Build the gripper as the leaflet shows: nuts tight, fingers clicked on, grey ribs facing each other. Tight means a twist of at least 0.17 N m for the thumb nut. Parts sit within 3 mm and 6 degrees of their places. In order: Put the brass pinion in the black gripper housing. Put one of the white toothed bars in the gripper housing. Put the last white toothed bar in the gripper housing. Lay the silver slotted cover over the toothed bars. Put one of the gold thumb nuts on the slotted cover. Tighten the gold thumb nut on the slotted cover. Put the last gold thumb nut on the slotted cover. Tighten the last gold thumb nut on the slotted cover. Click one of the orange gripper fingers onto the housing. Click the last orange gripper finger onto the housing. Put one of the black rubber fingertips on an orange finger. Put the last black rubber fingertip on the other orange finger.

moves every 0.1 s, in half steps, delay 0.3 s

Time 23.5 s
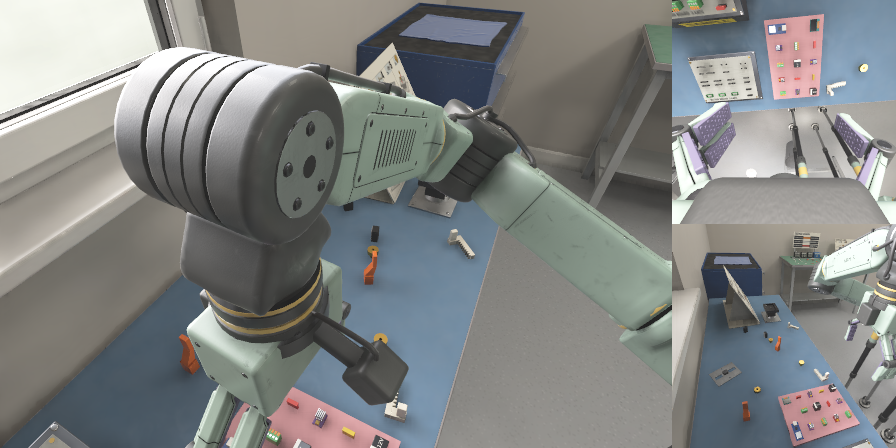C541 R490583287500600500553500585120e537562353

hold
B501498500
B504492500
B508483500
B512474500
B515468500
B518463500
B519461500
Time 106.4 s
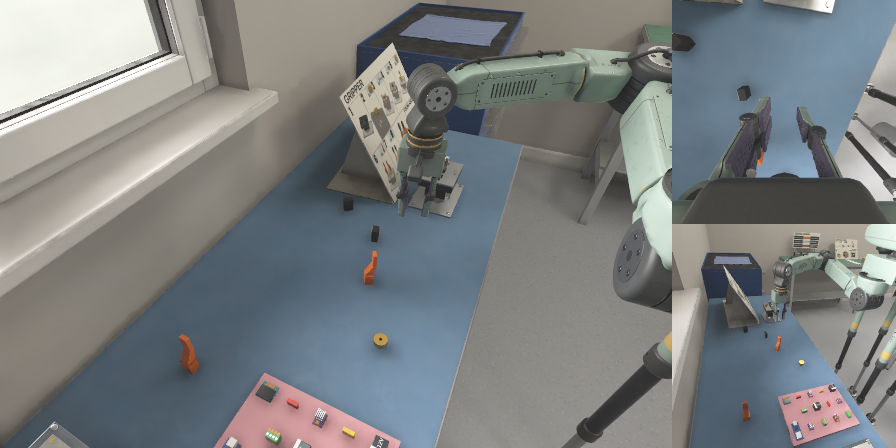C541 R537629404500600501599500484040e624567415

R455524372497404501500
R456526370498406499500
R458532375498414499500
R462536385497426501500e382522489
R470540410497442501500e405518485
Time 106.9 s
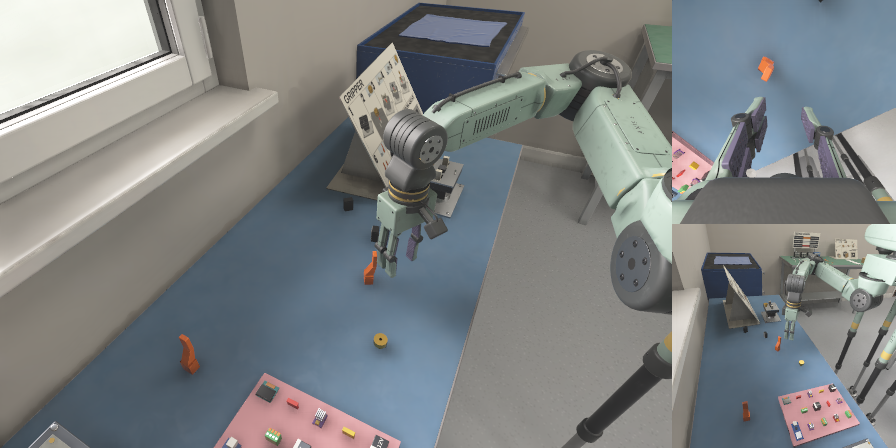C541 R525634371500600500576499565046e598572419

R480542438500456500500
R489534469499474502500
R496518488
hold
hold
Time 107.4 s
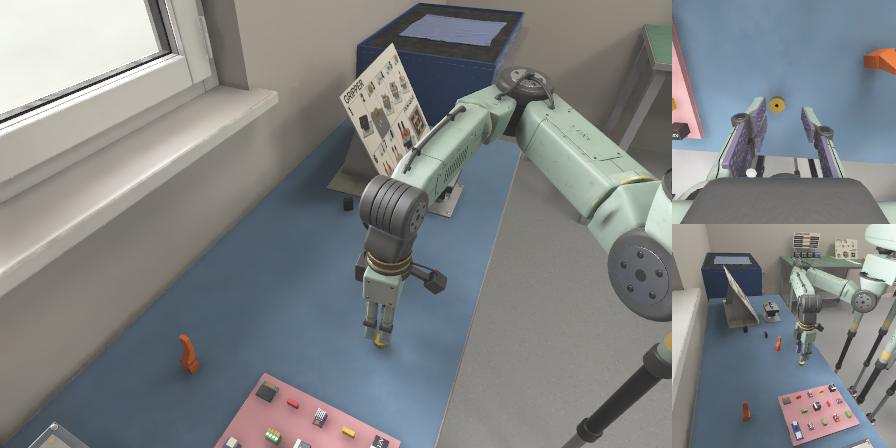C541 R518644348501600501530499595046e576577416

hold
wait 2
R499500502
hold
R499500502
hold
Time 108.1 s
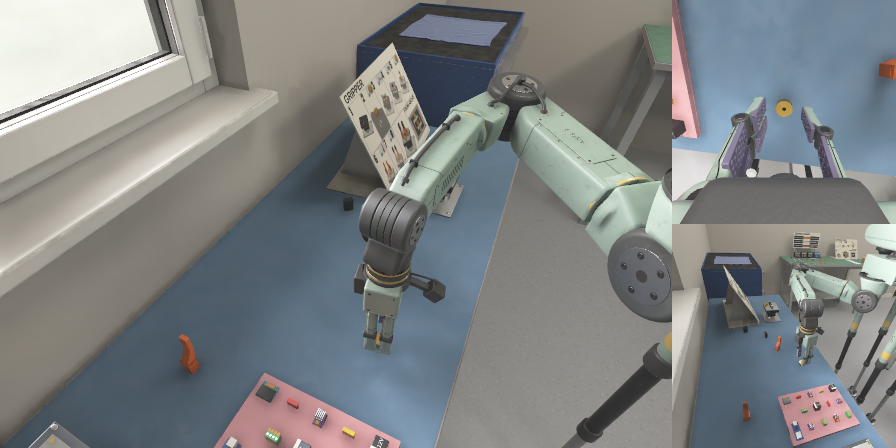C541 R517645348500600500529500596046e576577416

hold
R500508500
R501518498501500498489
R503524499
R501522498
R500516500
R500510500
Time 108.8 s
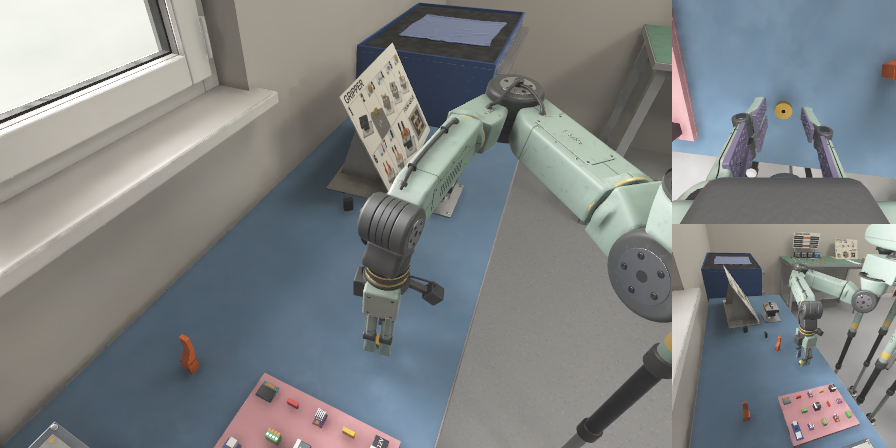C541 R517648348501600500529499596039e575579416

hold
hold
hold
R500500500500500500466
hold
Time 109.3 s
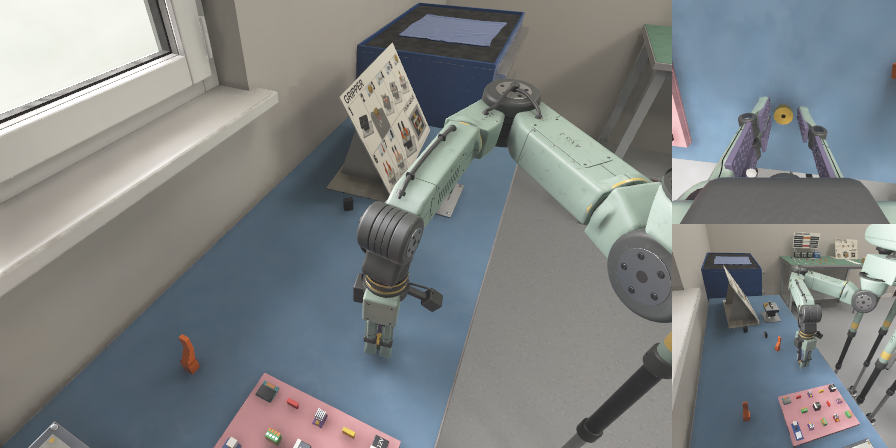C541 R518651348501600500529500596035e575580416

hold
hold
hold
hold
hold
hold
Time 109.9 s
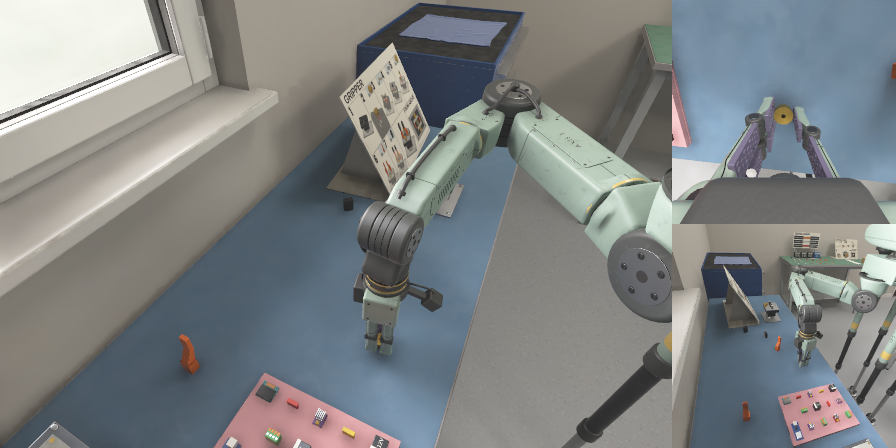C541 R518651348501600500529500596023e575580416

hold
hold
R501482503500496500500
R504466510500490500500
R517460533500478500500
R528464559500466500500e579486519
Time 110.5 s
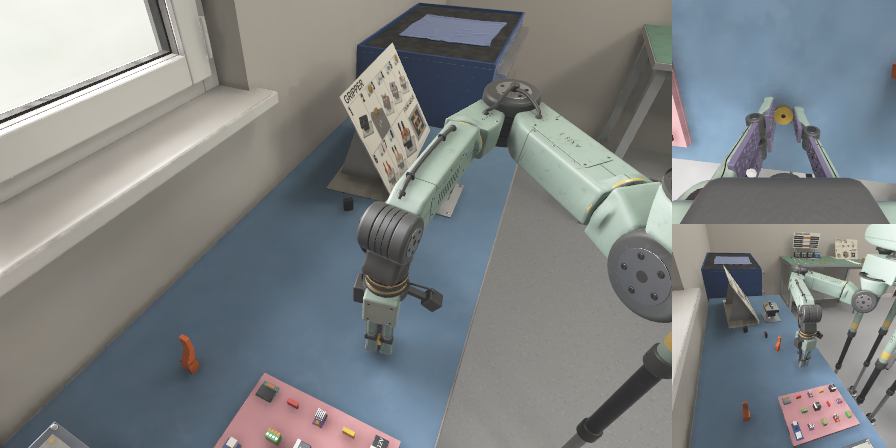C541 R518650348501600500528500596022e575580416

R543464586498450499500e611492519
R551464603500434500500e630502516
R559466615500422500500e638512506
R559468617501418498500e624516496
R558470618501414498500e621516489
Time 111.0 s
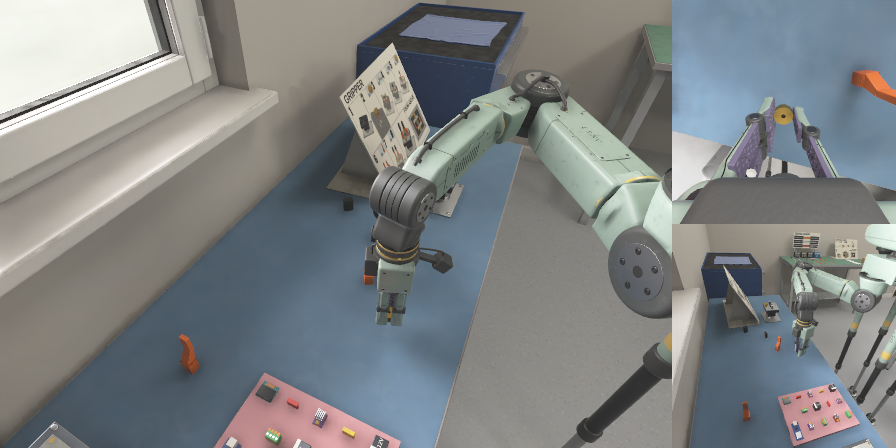C541 R524641361500600500499500600022e597578420

R558472618503410499500
R560474619503408499500
R559474617501408498500e583522477
R558474618501408498500e576490472
R558476618501408498500e563470472
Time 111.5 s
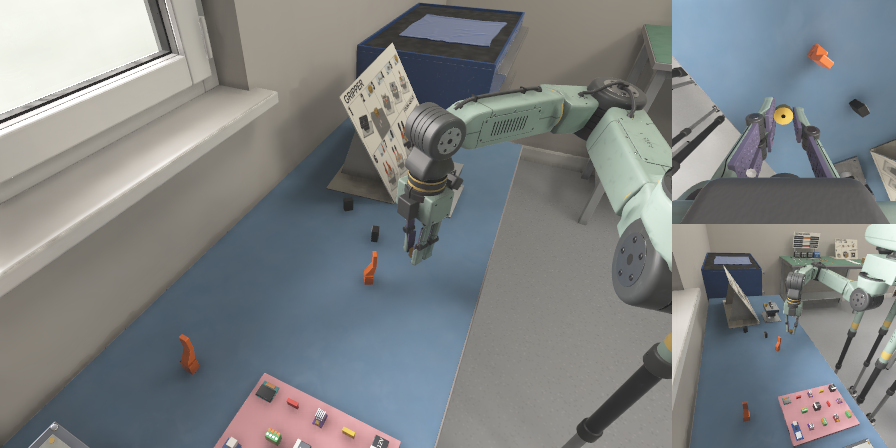C541 R539633391500600500431500572022e628583417

R558476618502408501500e560456468
R557478616502412501500e545474475
R558478618502416501500e531492482
R556482618501420498500e520484487
R554488612501428498500e513478490
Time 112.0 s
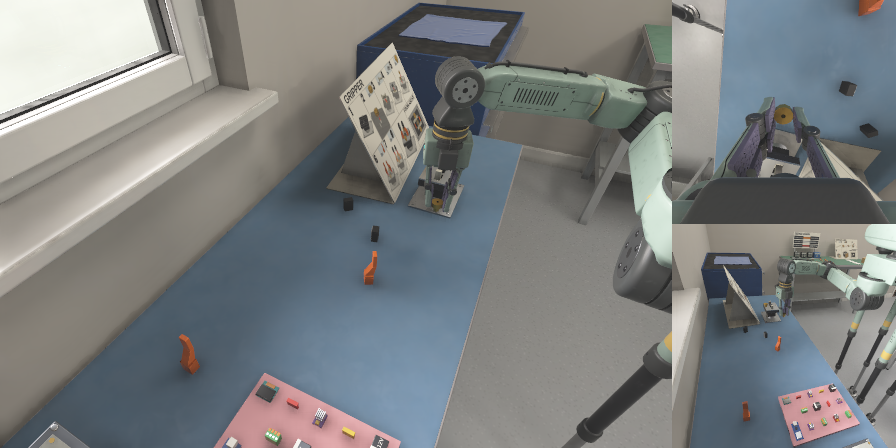C541 R555626421500600499400500500022e644578409

R549492602503438499500e503492497
R539504580502452501500e503504499
R525514551502468501500e499510502
R511512526
hold
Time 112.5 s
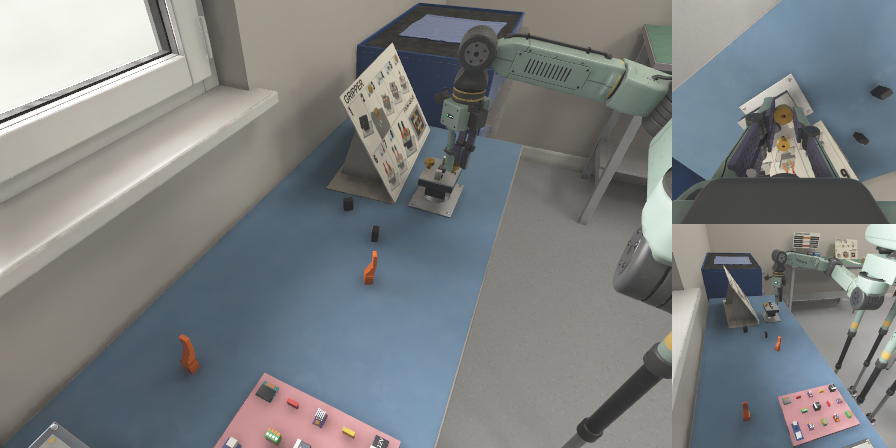C541 R569623449500600499419500441022e647577407

hold
hold
hold
R498510499
R498518499
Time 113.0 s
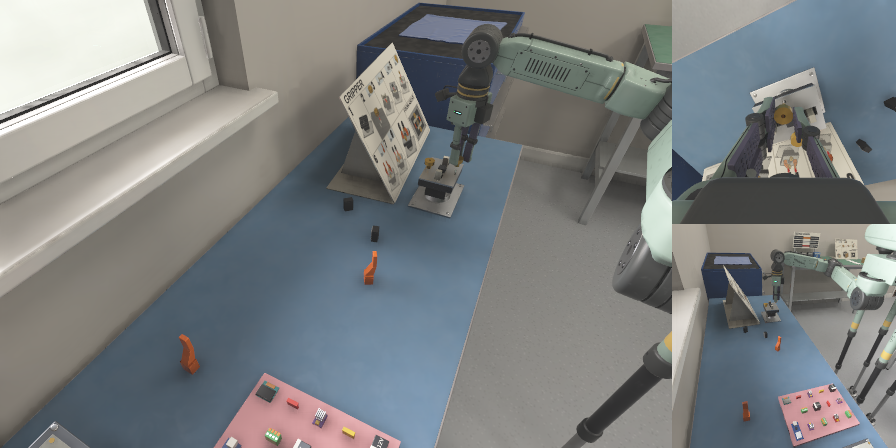C541 R571625454500600500426500433022e647578408

R498520499
R500514500
R500514500
R500514500
R500510500
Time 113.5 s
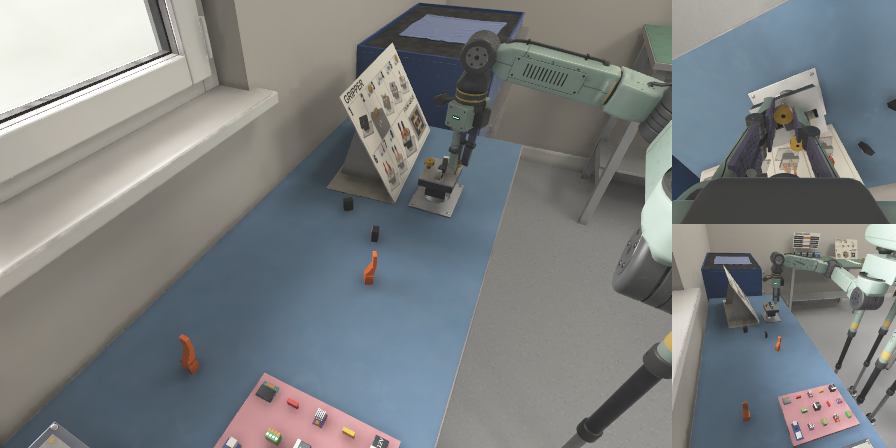C541 R571628454500600500426500433022e647580408

R500502500500498500500
hold
hold
R497500501500548500504e501490498
R497502501500596500500
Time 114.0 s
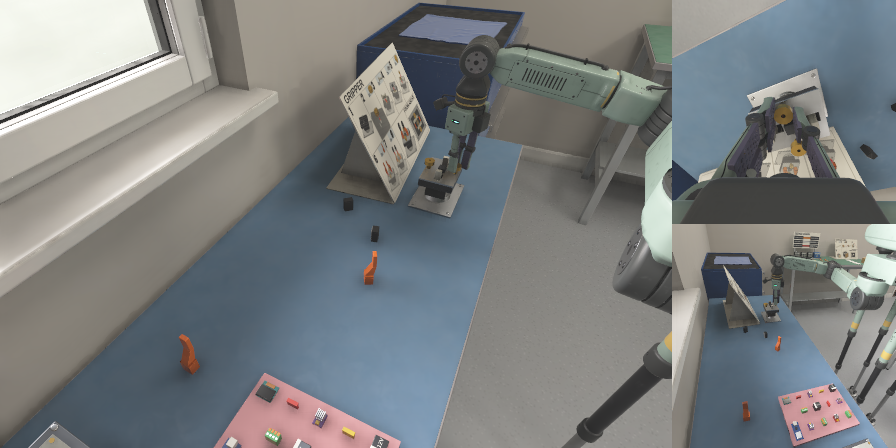C541 R571630454500600500426500433022e647581408

R497502501500622500500e501488498
R497502501500626500500
R497502501500622500500e498486499
R497502501502624501500
R500502500502624501500e502482496
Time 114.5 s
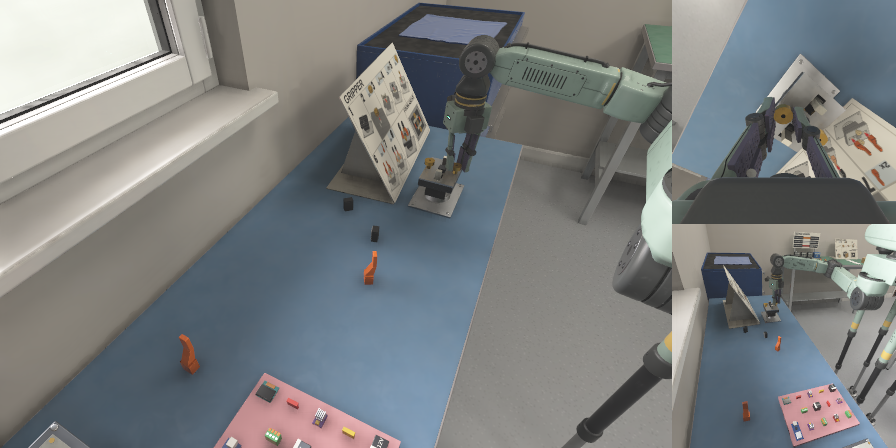C541 R571630454500600500400500500022e647579408

R500502500500626500500
R498502499500624500500e499482497
R498502499500622500500
R498502499500624500500e500478496
R498502499500620500500
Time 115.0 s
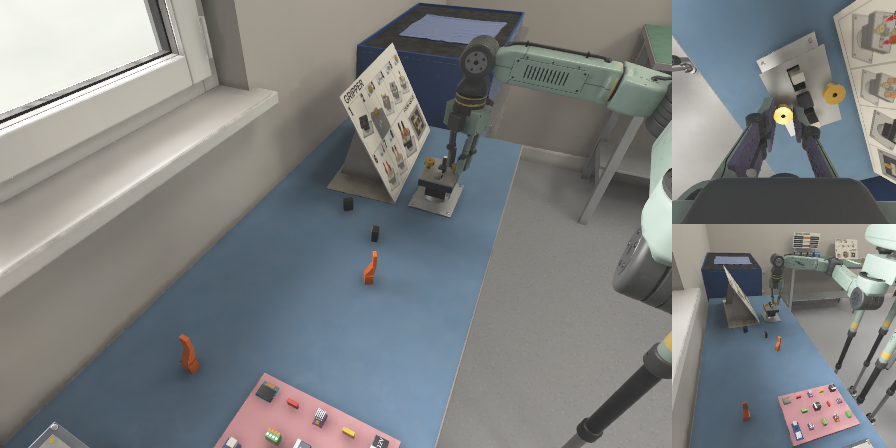C541 R571630454500600500454500589022e647575407

R498502499500624500500e500480496
R498502499502624501500
R498502499502624501500e500476494
R498502499502622501500
R498502499500620500500e495476496
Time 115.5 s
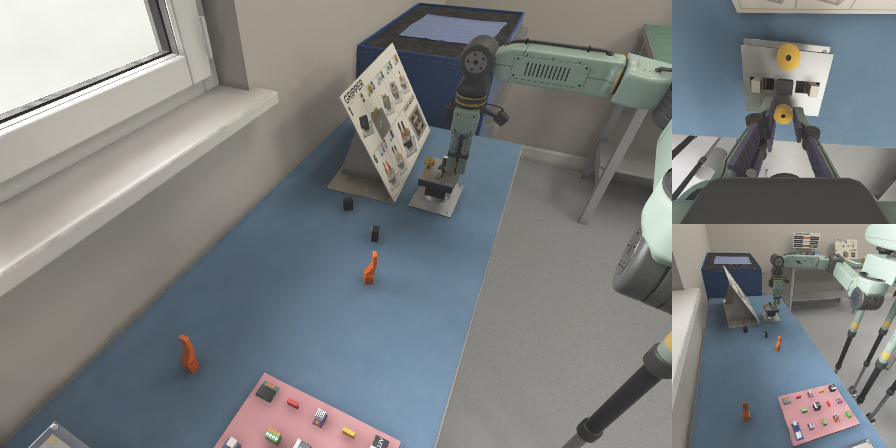C541 R571630454500600500557500582022e647570406

R498502499500622500500
R498502499500624500500e496474494
R498502499502622501500
R498502499502624501500e495468491
R498502499502622501500e496490498
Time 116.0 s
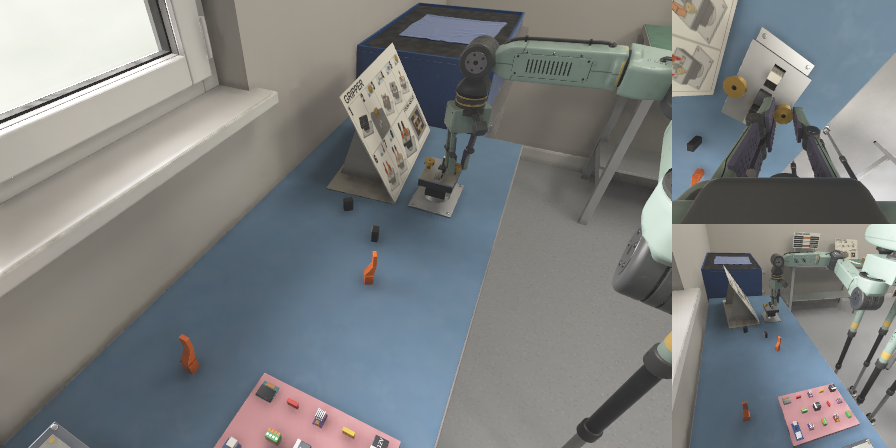C541 R571630454500600500599500488022e646564405

R498502499500624500500
R498502499500624500500
R498502499502620501500
R498502499502614501500e494476493
R497502501500576500500
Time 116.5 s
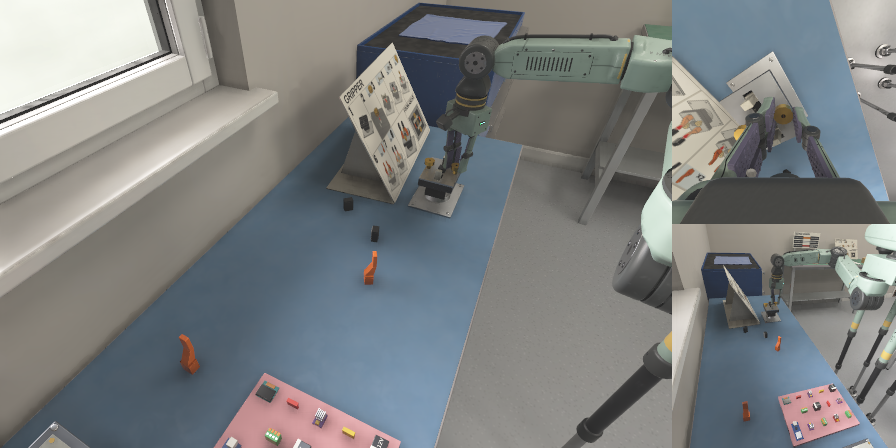C541 R571630454501600500535500406022e645560404

R498502499500532500500
hold
hold
R498502499499450502510
R500502500499402502508e509526506
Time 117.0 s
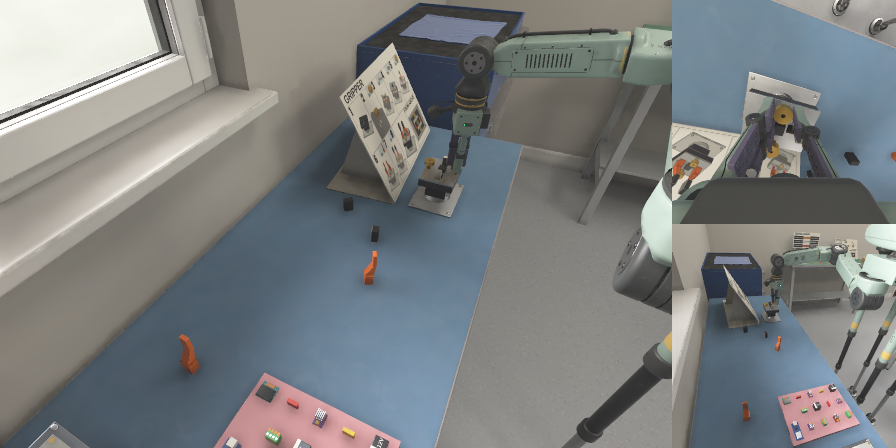C541 R571630454501600500481500402022e644557403

R500502500500378500500
R502500501500374500500e506526507
R500500500498374499500
R501498503500376500500e504524506
R499500502500376500500
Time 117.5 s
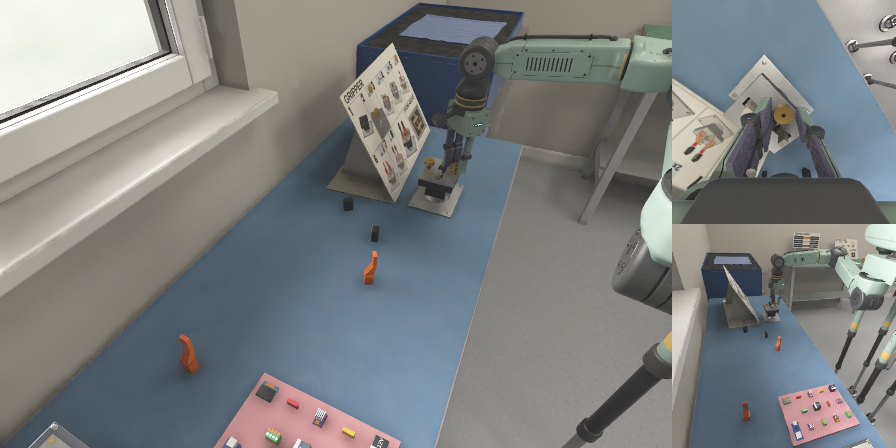C541 R571630454500600500555500416031e646562404

R501500503500378500500e505524504
R500500500500378500500
R500500500500376500500e503518503
R500500500500374500500
R499500502501374498500e498518506
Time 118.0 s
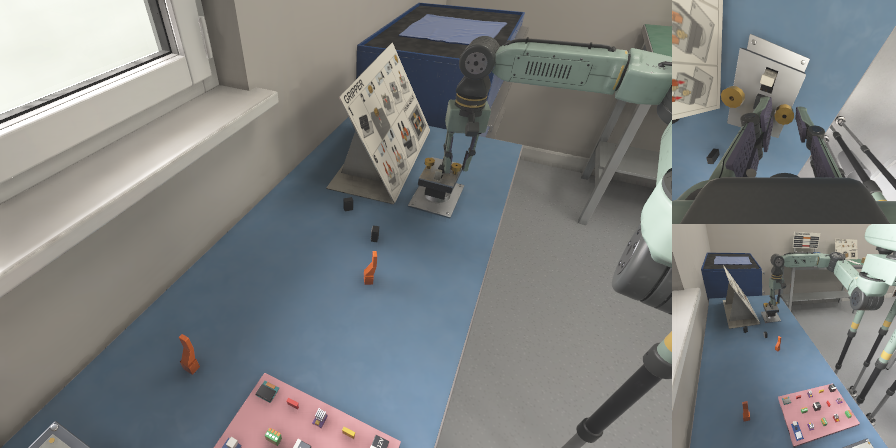C541 R571630454500600500600500509031e647569406

R499500502501376498500
R498500499498374499500e498514504
R500500500498376499500
R500500500500376500500e498514504
R500502500500378500500
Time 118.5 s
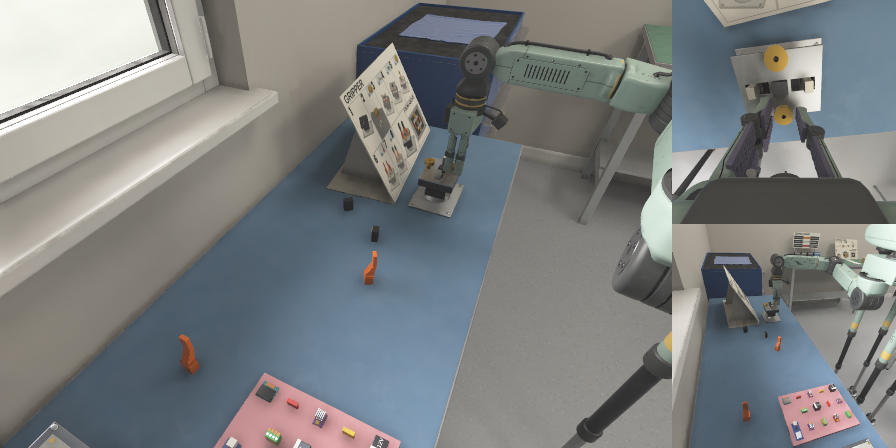C541 R571630454500600500536500593031e648574407

R500500500500376500500e498516504
R498500499500378500500e499510502
R498500499500376500500
R500500500500376500500e499512502
R500500500500376500500
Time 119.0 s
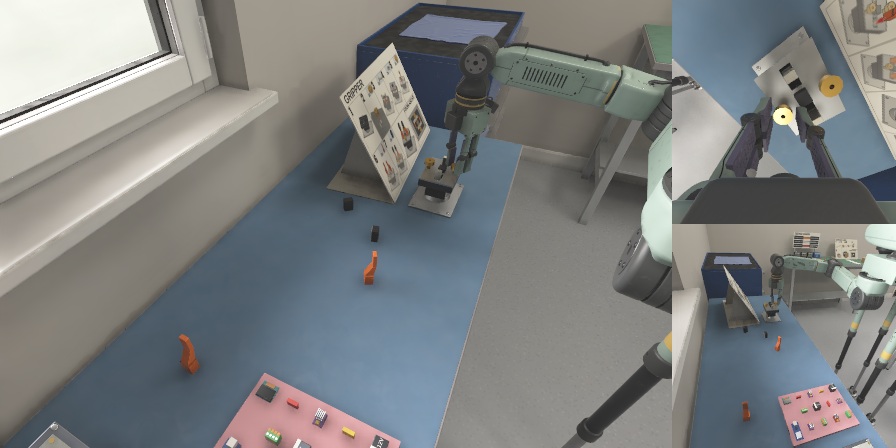C541 R571630454500600500434500575031e647578407

R500500500500374500500e499510502
R501500498500378500500
R501500498500376500500e503506499
R501500498498384499500
R500500500500424500500
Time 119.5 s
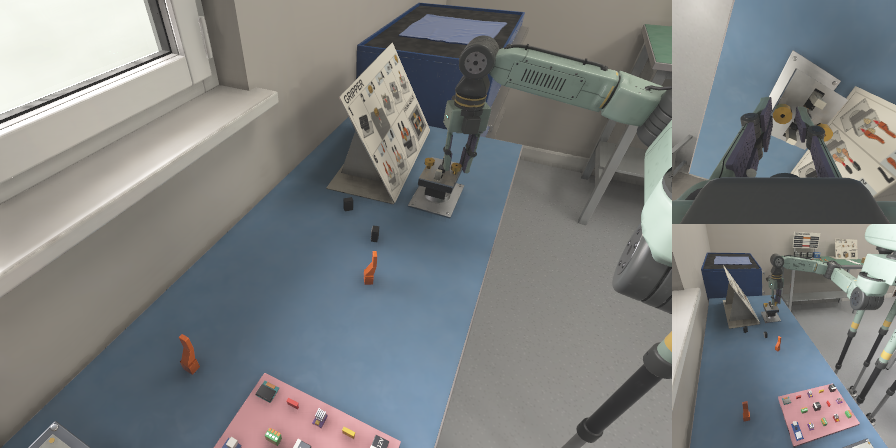C541 R571630454500600500403500475031e647582408

R500500500500470500500
hold
hold
R499500502500510500486
R499500502500526500500e497492501
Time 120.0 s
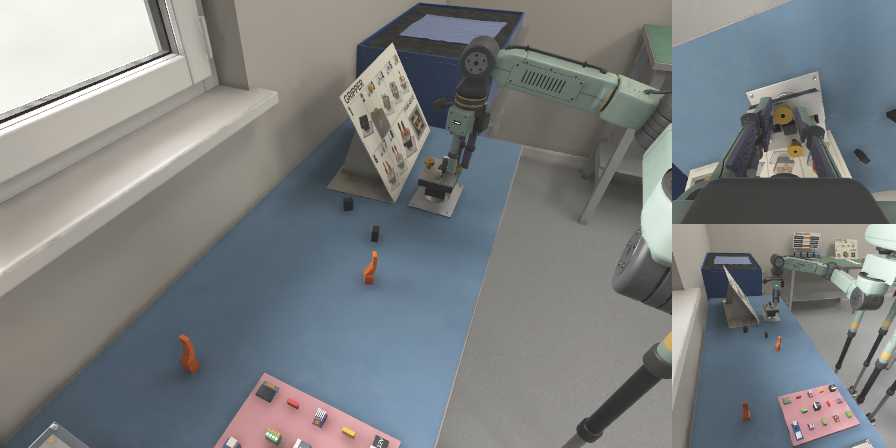C541 R571630454500600500431500427031e647583408

R500500500500564500500
R500500500500600500500e501488498
R500500500500616500500
R500500500500622500493e501488498
R500500500500622500500
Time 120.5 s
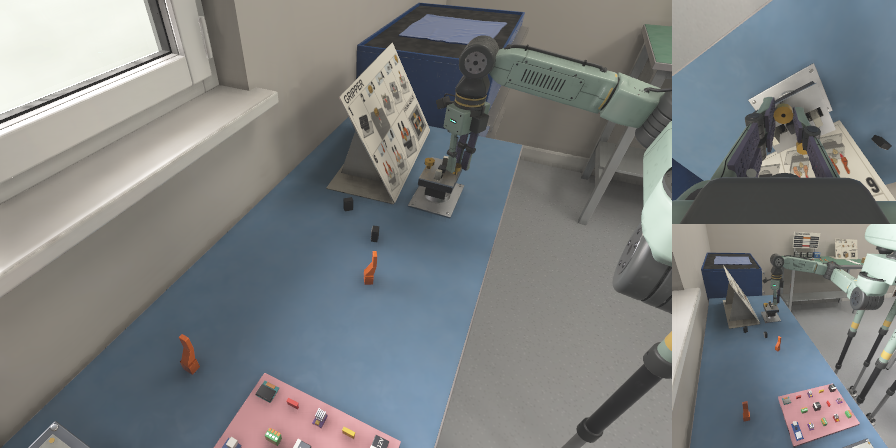C541 R571630454500600500408500461023e647582408

R500500500500624500500e501486498
R498500499500624500500
R498500499500622500500e498484499
R498500499500624500500
R498500499500620500500e499480497
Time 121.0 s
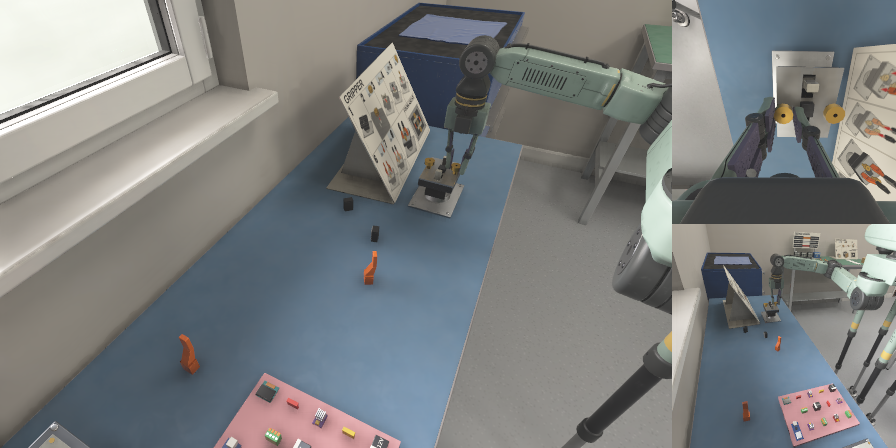C541 R571630454500600500422500562022e647579407

R498500499500624500500
R498500499500620500500e499484497
R498500499502622501500
R498500499502622501500e499482497
R497500501500624500500
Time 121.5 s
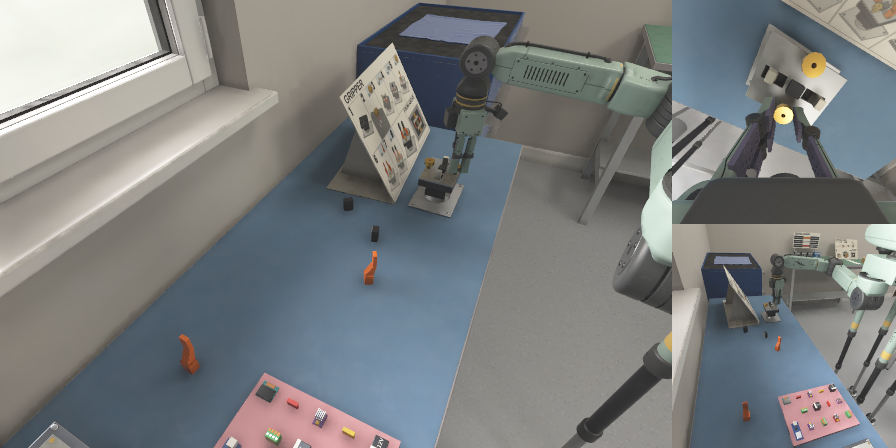C541 R571630454500600500518500598022e648575407

R497500501500624500500e497476497
R497500501502624501500
R497500501502620501500e500476494
R497500501502622501500
R497500501502624501500e495476496
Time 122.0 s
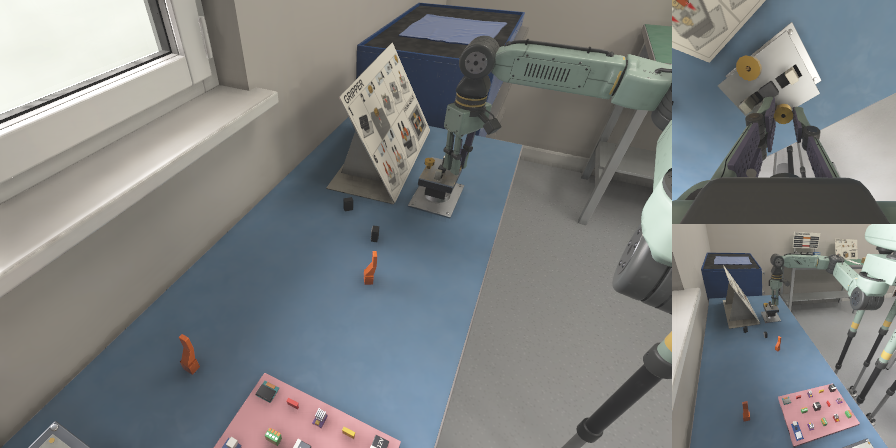C541 R571630454500600500595500530022e647570406

R497500501502620501500
R497500501500622500500e493472495
R497500501500620500500
R497500501502624501500e492466493
R497500501502624501500
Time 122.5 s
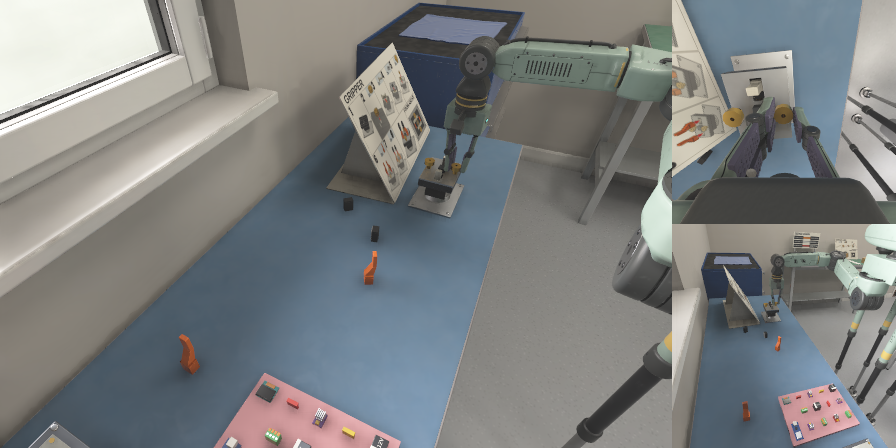C541 R571630454500600500572500430022e647565405

R497500501501614498500
R497500501500574500500e493480495
R500500500502530501500
hold
hold
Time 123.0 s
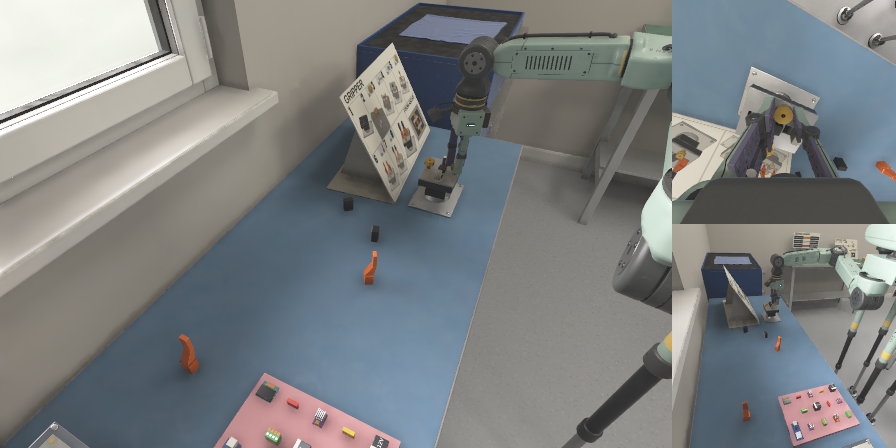C541 R571630454501600500484500401022e645558403

R500500500500452500510
R500500500500402500508e508528507
R500500500500376500500
R500500500500376500500e506526507
R502500501500376500500
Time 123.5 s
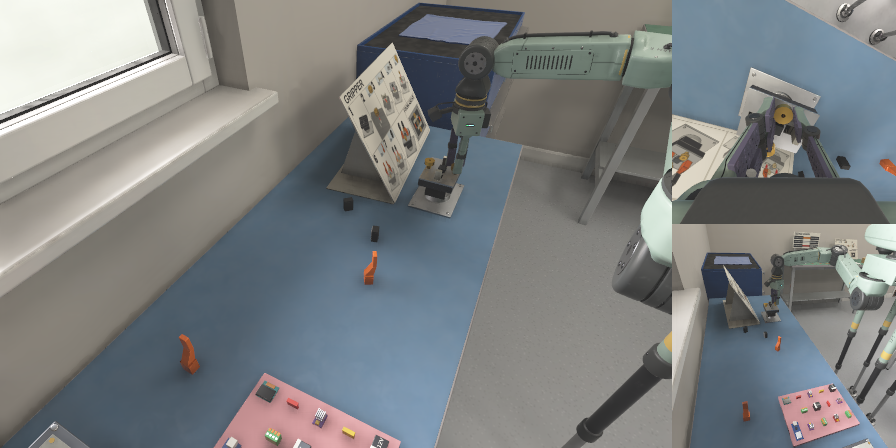C541 R571630454500600500514500401026e646560404

R501500503500374500500e501524507
R502502501500376500500
R500500500501376498500e500522506
R500500500501376498500e500518504
R497500501500376500500
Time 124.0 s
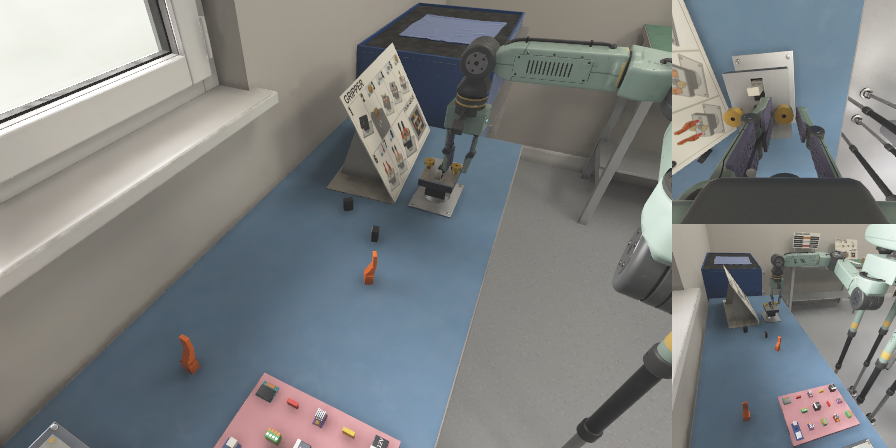C541 R571630454500600500594500467031e647567405

R499502502498378499500e500520504
R499500502498374499500
R500500500500374500500e498518506
R500500500500374500500
R500500500500378500500e502510501
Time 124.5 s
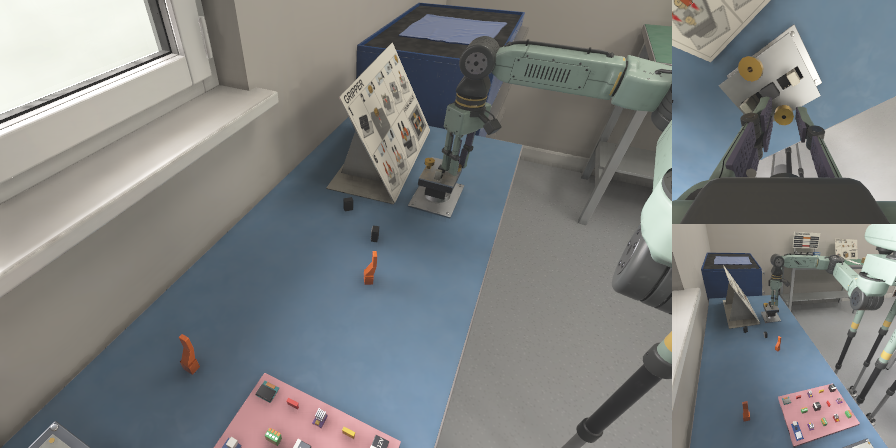C541 R571630454500600500573500568031e647573406

R498500499500378500500
R498500499500376500500e502512501
R500500500500374500500
R500500500500378500500e499510502
R500502500500378500500
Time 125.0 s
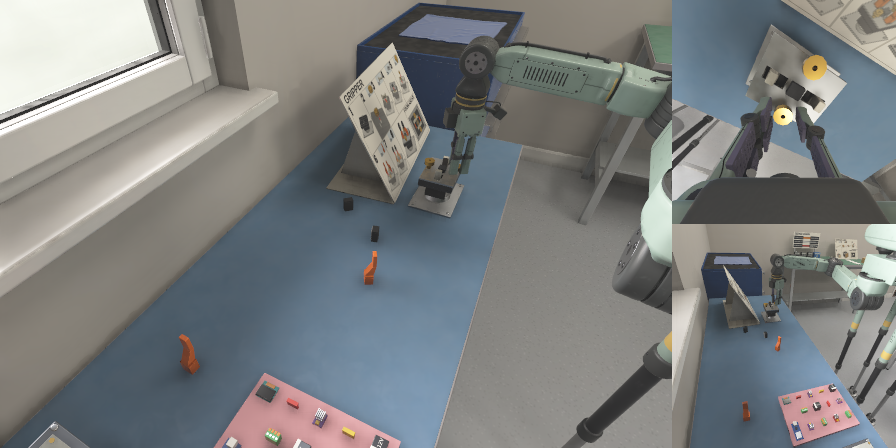C541 R571630454500600500471500596031e647577407

R500500500500376500500e499510502
R499500497500376500500
R500500500500378500500e497508503
R500502500500374500500
R500500500500376500500e497508503
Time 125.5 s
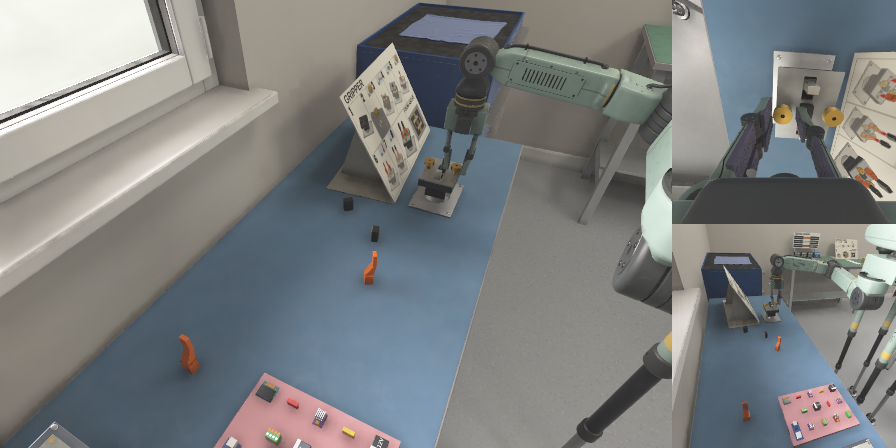C541 R571630454500600500402500520031e647580408

R501500498500384500500
R501500498500424500500
R500500500500470500500
hold
hold
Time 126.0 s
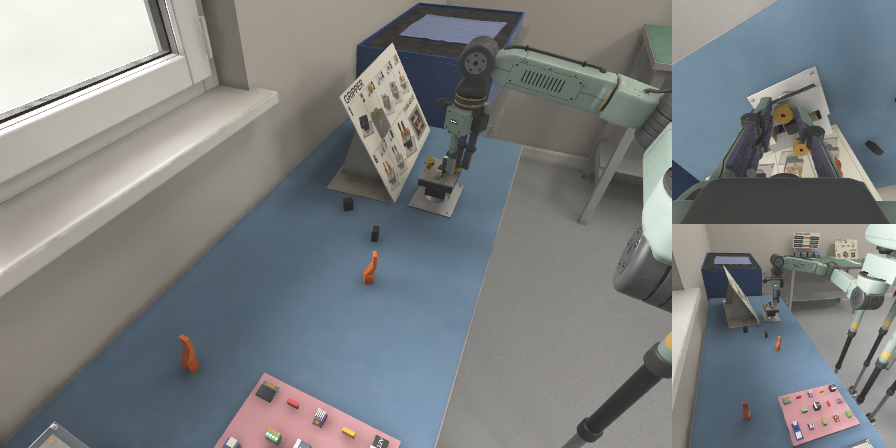C541 R571630454500600500429500430031e647583408

R500500500500510500486e503492497
R500500500500526500500
R500500500500564500500
R500500500500598500500e497492501
R500500500500616500500
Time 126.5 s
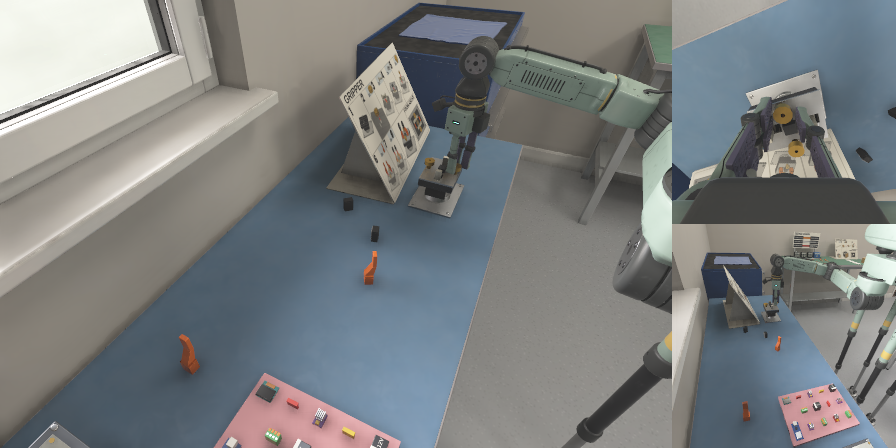C541 R571630454500600500425500433025e647582408

R500500500500620500500e501488498
R500500500500624500493
R498500499500622500504e501488498
R498500499500624500500
R498500499500620500500e498484499
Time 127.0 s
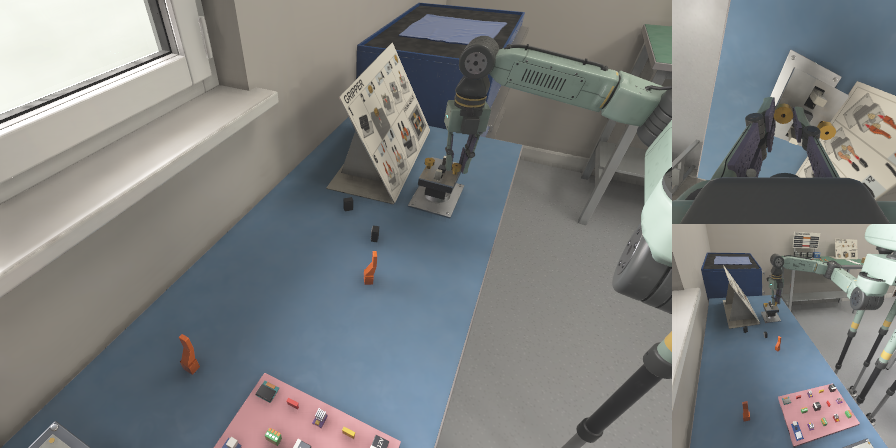C541 R571630454500600500403500524023e647581408

R498500499500620500500
R498502499500624500500e502482496
R498502499502622501500
R498502499502620501500e502484496
R497502501500622500500
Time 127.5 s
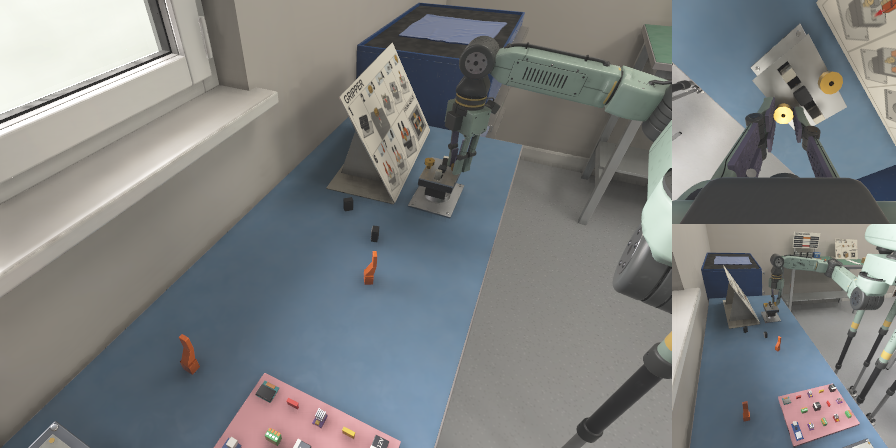C541 R571630454500600500476500597023e647577407

R497502501500622500500e499482497
R497502501502624501500
R497502501502622501500e500478496
R497502501502624501500
R497502501502622501500e500476494
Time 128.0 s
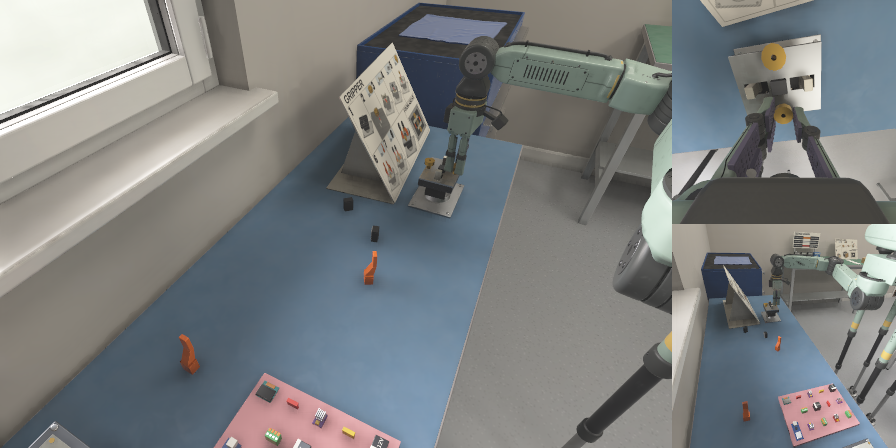C541 R571630454501600500574500568022e647573406

R497502501502624501500
R497502501502620501500e498476495
R497502501502624501500
R497502501502622501500e496474494
R497502501500622500500
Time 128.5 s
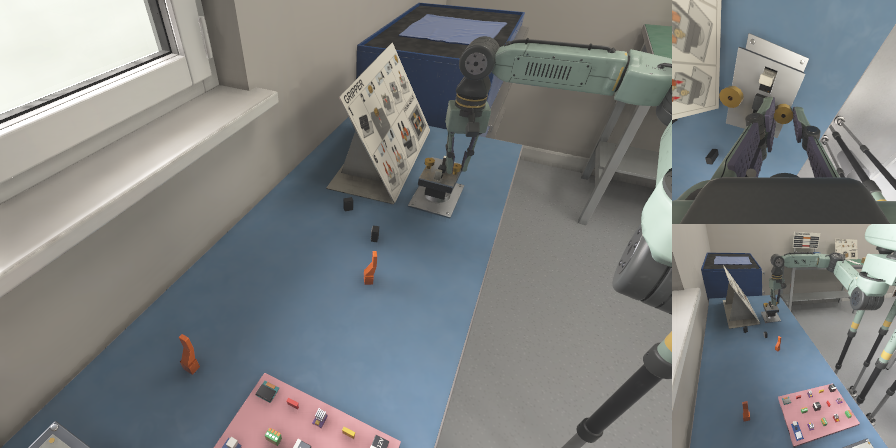C541 R571630454500600500594500466022e647568405

R497502501500622500500e493474495
R497502501502624501500
R497502501502614501500e492470493
R498502499500572500500
R500502500500530500500
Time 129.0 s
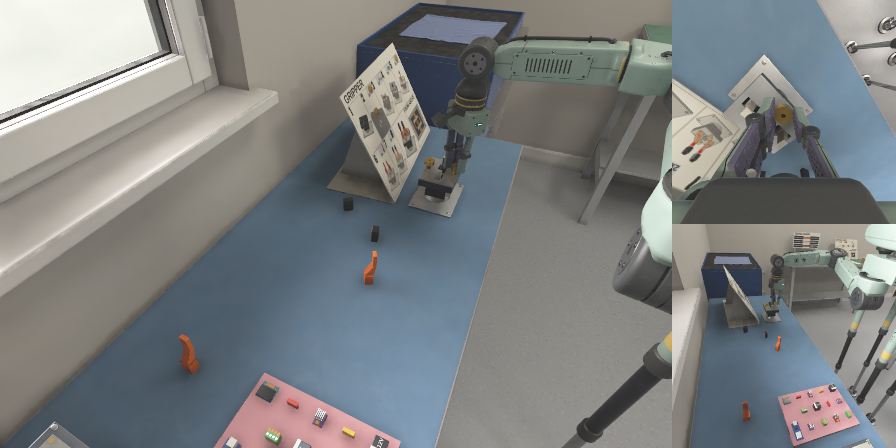C541 R571630454500600500514500401022e646561404

hold
hold
R500502500500450500510
R500502500500400500508e506524507
R500502500500376500500
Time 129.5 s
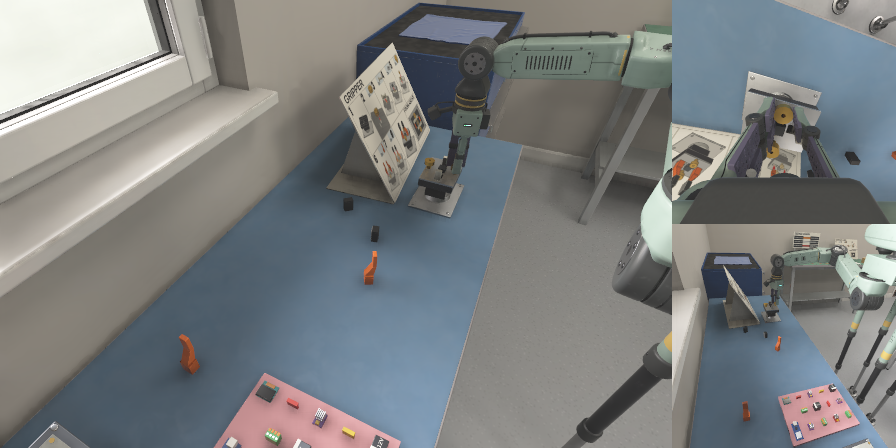C541 R571630454500600500481500402022e645559403

R502500501500376500500e507524505
R502500501500376500500
R499500502500374500500e504526506
R500500500500376500500
R500500500500376500500e502522505
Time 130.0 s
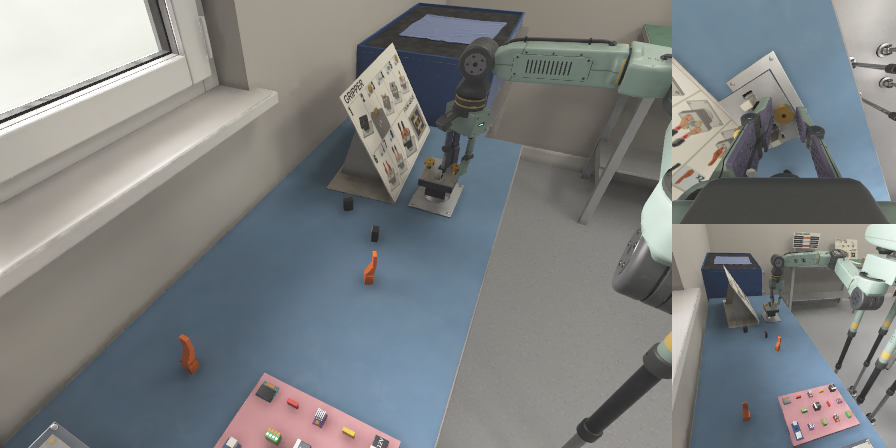C541 R571630454500600500572500430031e647565405

R502500501500376500500
R499500502499376497500e498518506
R499502502501374498500
R497500501500376500500e501516503
R500500500498376499500
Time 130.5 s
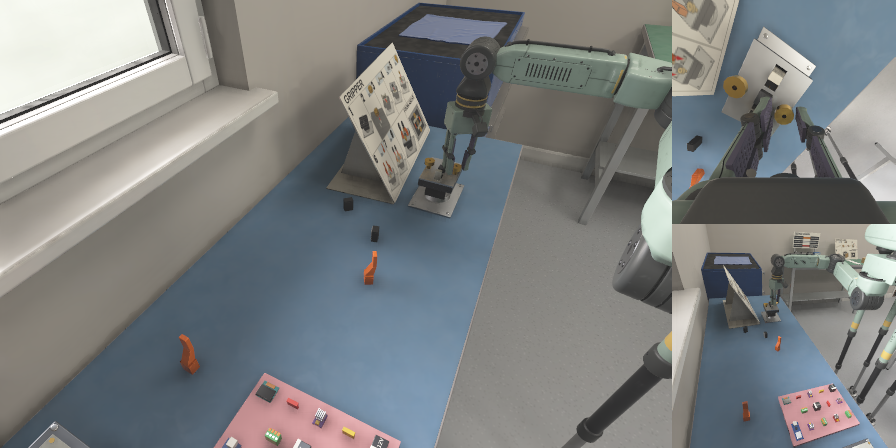C541 R571630454500600500595500532031e648572406

R500500500500374500500e498514504
R498502499500374500500
R500500500500376500500e502512501
R500500500500376500500
R500500500500376500500e499510502
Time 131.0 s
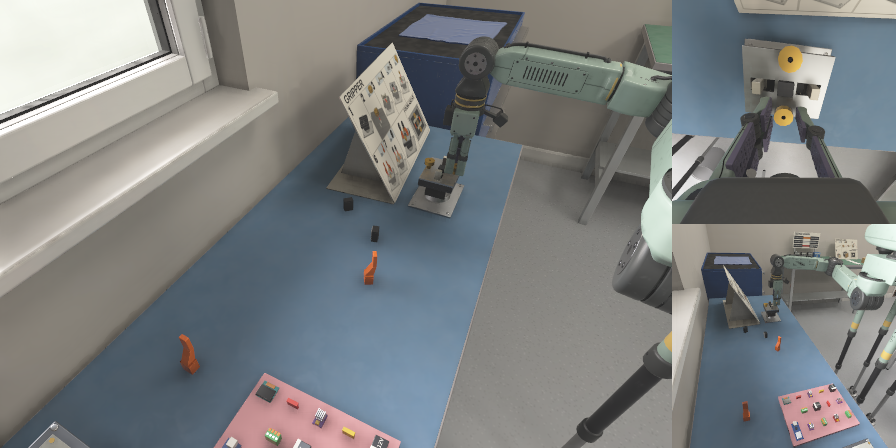C541 R571631454500600500515500599031e648576407

R498500499500378500500
R500500500500376500500e497508503
R500500500500374500500
R500500500500376500500e497508503
R499500497500376500500
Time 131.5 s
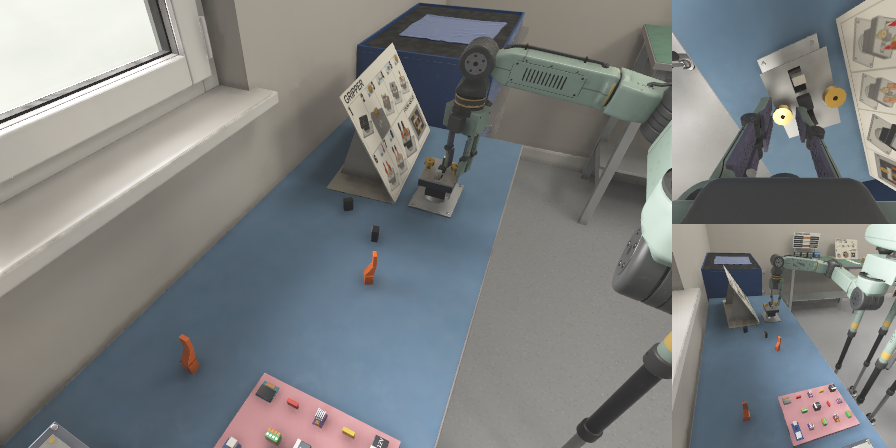C541 R571630454500600500419500558031e647580408

R501500498500376500500e497508503
R501500498500376500500
R500500500500382500500e503506499
R500502500500424500500
hold
